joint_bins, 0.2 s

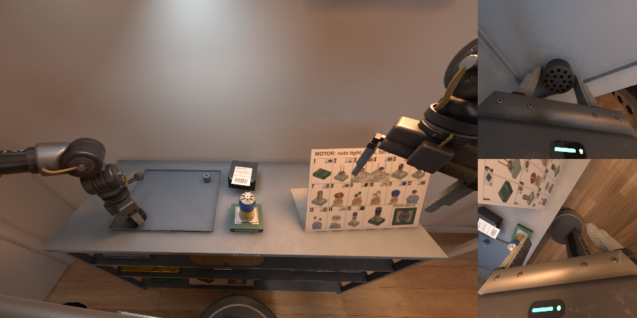R joints 150 41 -113 133 -74 45 -142, 359 -267 340, 0 0 -100, -64 -77 0, 110. L joints 104 66 -123 123 -70 -6 -68, 386 425 33, 0 0 -100, -54 -84 0, 64. Torso joints 686. Base. Camera 133 9 588, 73 8 -67, 11 -99 0

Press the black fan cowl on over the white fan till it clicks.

128 128 128 128 128 128 128 255 128 128 128 128 128 128 128 109 128 128 128 128
